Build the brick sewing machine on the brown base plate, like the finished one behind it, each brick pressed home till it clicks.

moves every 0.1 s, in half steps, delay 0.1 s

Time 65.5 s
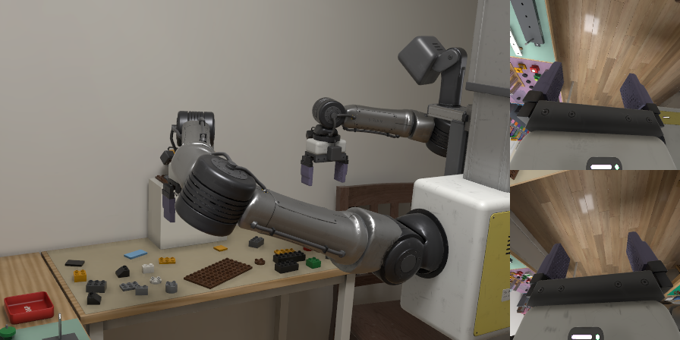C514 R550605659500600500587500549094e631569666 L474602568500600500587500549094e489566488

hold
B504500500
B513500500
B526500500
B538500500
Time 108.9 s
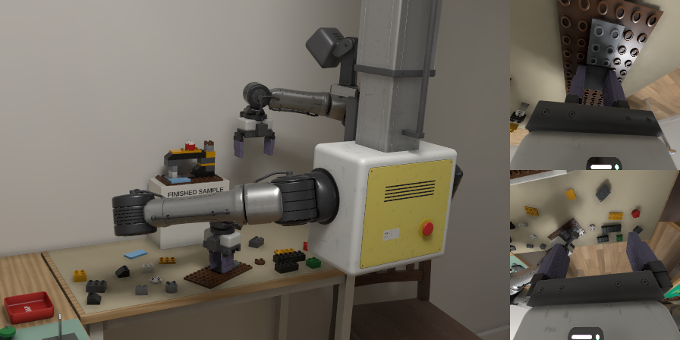C514 R504605729500600500585500553094e585570740 L485676677500600500581500442031e435617613

hold
L500498500
hold
hold
L500500500
L500500500500500500513
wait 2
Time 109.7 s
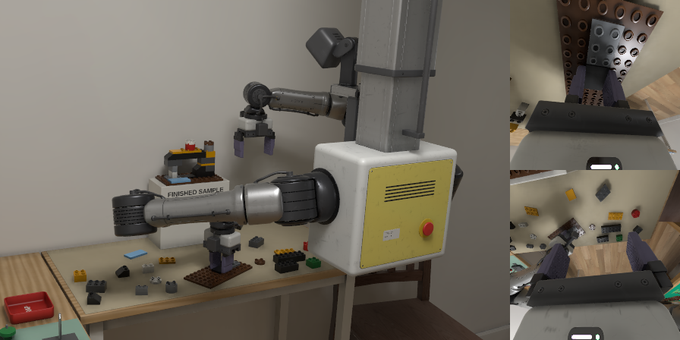C514 R504605729500600500585500553094e585569740 L485676677500600500581500442031e435617613

hold
hold
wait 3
L500494500
L500488500500500500470
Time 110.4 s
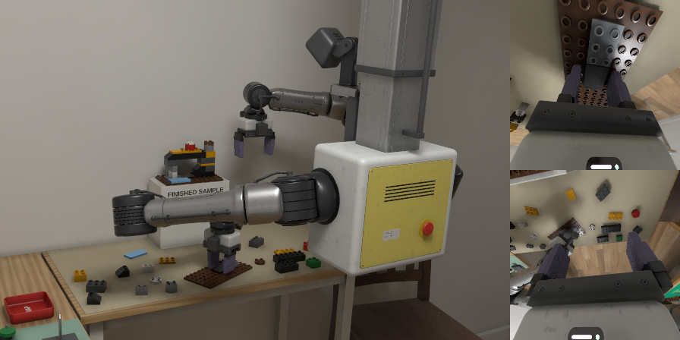C514 R504605729500600500585500553094e585569740 L485676677500600500581500442044e435617613

hold
hold
L500500500
hold
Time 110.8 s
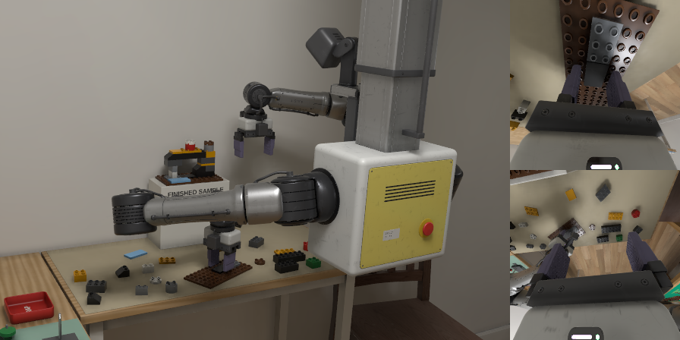C514 R504605729500600500585500553094e585569740 L485675677500600500581500442044e435617613

hold
hold
hold
hold
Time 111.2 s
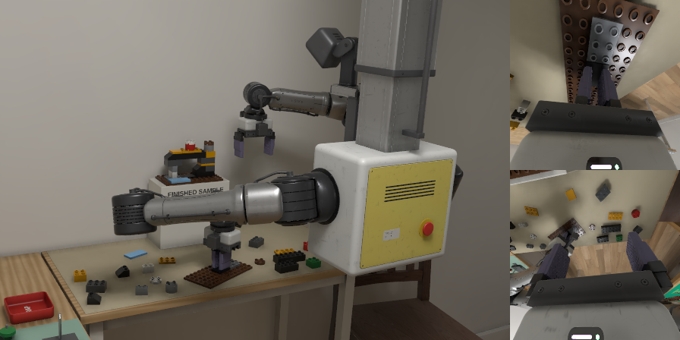C514 R504605729500600500585500553094e585569740 L485675677500600500581500442014e435617613

L500506500
L500512500
L500518500
L500520500
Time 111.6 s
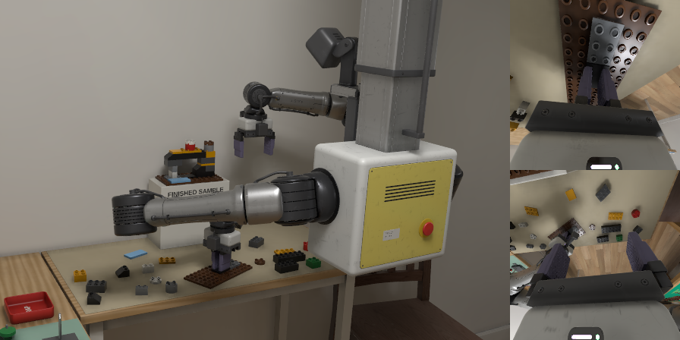C514 R504604729500600500585500553094e585569740 L485675677500600500581500442014e435617613

L500520500
hold
L500510500
L500504500
L500502500
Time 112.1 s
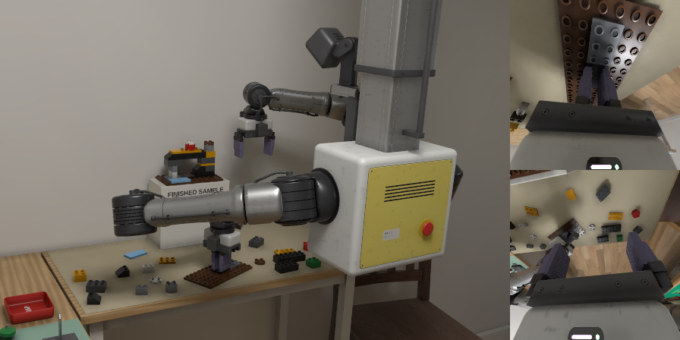C514 R504605729500600500585500553094e585570740 L485676677500600500581500442014e435617613

hold
hold
L514482504500504500500
L534462509500508500500
L563456516500516500500e507482558
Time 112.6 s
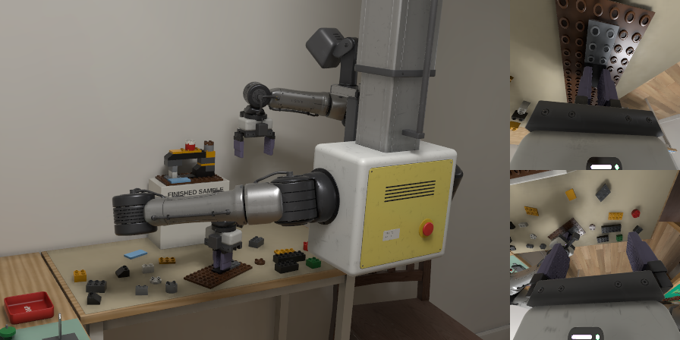C514 R504605729500600500585500553094e585570740 L487673677500600500580500440014e435617613

L590462523500522500531
L615478528500526500500
L631494532500526500500
L630502530500526500500
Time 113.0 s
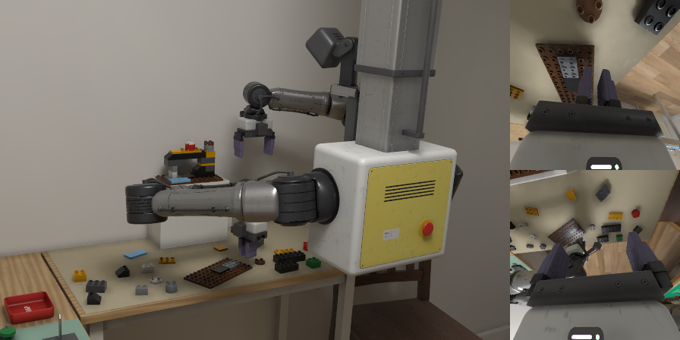C514 R504604729500600500585500553094e585569740 L507667682500600500570500428014e439616631

L617504529499526498500
L590508521499522498500
L560512513500516500500
L531514507500508500500
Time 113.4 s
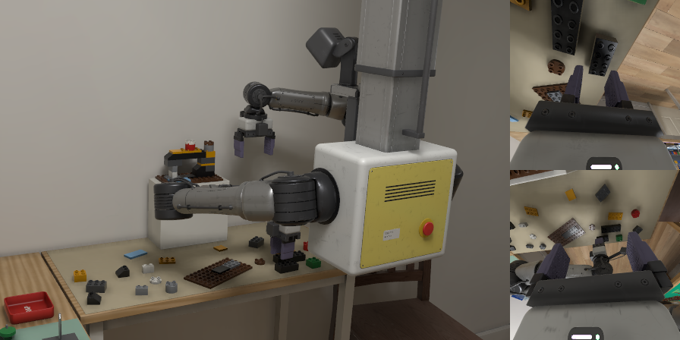C514 R504605730500600500585500553094e584569740 L529668687500600500556500417042e453620654

L511512503
hold
hold
hold
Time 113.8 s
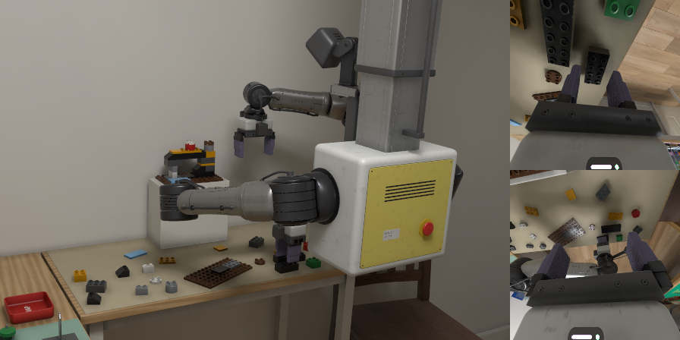C514 R504605729500600500585500553094e585569740 L532670688500600500555500416045e456622657

hold
L499510498
L499520498
L499528498
L500528500
